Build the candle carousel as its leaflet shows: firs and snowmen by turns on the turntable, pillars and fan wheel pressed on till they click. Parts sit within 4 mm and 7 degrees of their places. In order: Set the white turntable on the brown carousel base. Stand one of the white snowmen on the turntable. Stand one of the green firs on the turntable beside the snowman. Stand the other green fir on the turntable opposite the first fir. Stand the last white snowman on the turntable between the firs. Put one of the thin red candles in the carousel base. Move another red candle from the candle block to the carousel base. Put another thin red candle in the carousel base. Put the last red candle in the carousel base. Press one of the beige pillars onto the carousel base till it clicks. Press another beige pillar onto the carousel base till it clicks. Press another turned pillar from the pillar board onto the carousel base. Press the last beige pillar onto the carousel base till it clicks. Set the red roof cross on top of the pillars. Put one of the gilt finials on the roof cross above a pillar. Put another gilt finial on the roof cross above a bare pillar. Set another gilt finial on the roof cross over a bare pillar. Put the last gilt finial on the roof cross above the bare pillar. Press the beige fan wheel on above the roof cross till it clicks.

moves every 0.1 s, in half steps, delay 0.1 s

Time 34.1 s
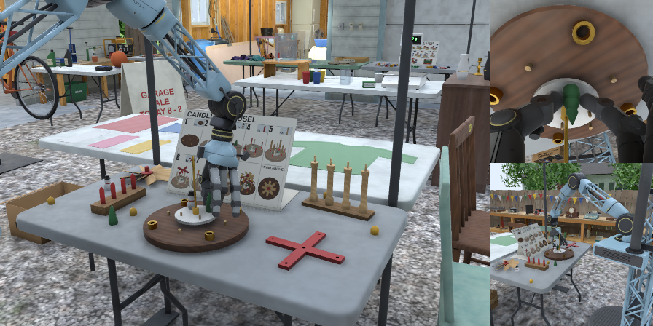C517 R475621560482597484550495413021t500477676i530595677m500521678r470594677e419475521

R500496500t500489500i500522487m500511500r500520489
R500494500t500490500i500522486m500509500r500520488
R501486499i500514490r500515489
R501472499i500508493r500511491
R500450500i500505495
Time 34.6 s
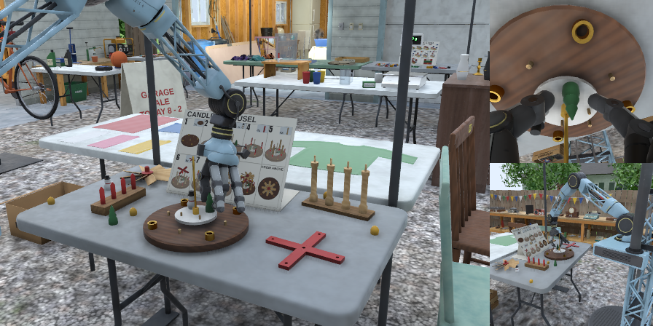C517 R475618559482597484550495413046t500464676i530621660m500534678r470620661e418473520

R499428501
R497408500499498501500i500502498r500502498
R496396499499496501500
R489390500500490500500
R478388504500482500500i500501500e462442465
